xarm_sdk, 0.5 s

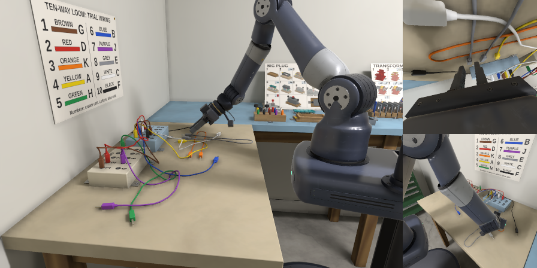R 579 -163 32, 70 30 -65, -37 93 2, 24. Base. Camera 193 771 349, 33 -89 -32, -94 -35 -1
arm.set_servo_cartesian([579.1, -163.1, 32.3, 178.2, 49.4, -159.4])
arm.set_gripper_position(184)
base.move(0.0, 0.0, 0.0)

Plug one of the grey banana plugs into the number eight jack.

arm.set_servo_cartesian([590.8, -157.6, 19.2, 178.1, 48.6, -159.5])
base.move(-0.1, 0.0, 0.0)
